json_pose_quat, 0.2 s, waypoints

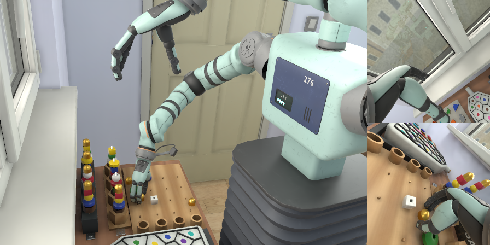R 403 -211 23, 0 0 -100, 66 75 0, 31, tips 13 17 104, 20 61 105, 5 61 105. L 482 83 530, 0 0 -100, -100 0 0, 81, tips 13 10 103, 18 -89 104, 3 -90 105. Base. Camera 637 590 705, -36 -82 -45, -93 37 8
{"right": {"position": [0.403, -0.211, 0.023], "rotation": [0.003, -0.355, -0.935, -0.001], "gripper": 0.031, "thumb": [0.013, 0.017, 0.104], "index": [0.020, 0.061, 0.105], "middle": [0.005, 0.061, 0.105]}, "left": {"position": [0.482, 0.083, 0.530], "rotation": [0.001, -0.707, 0.707, 0.000], "gripper": 0.081, "thumb": [0.013, 0.010, 0.103], "index": [0.018, -0.089, 0.104], "middle": [0.003, -0.090, 0.105]}, "base": [0.000, 0.000, 0.000]}

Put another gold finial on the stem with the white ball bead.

{"right": {"position": [0.403, -0.212, 0.024], "rotation": [0.003, -0.361, -0.933, -0.001], "gripper": 0.032, "thumb": [0.013, 0.016, 0.104], "index": [0.020, 0.062, 0.105]}, "left": {"position": [0.482, 0.084, 0.530], "rotation": [0.000, -0.707, 0.707, 0.001]}, "base": [0.001, 0.000, 0.000]}
